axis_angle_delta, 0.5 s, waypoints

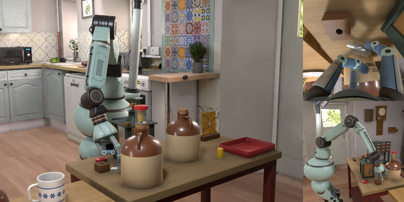R 444 -372 51, 40 7 -91, 55 77 31, 54, tips 0 27 102, 34 20 147, -34 20 147. Base. Camera 1492 -1214 498, -70 70 -16, 71 71 -1

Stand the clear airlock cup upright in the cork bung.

position: 0.6 -0.2 -2.6; rotation: -0.44 -0.29 -0.85 0.1; gripper: 5.5; thumb: 0.0 0.0 -0.4; index: 0.0 0.0 0.0; middle: 0.0 0.0 0.0
base: -0.1 0.0 0.0
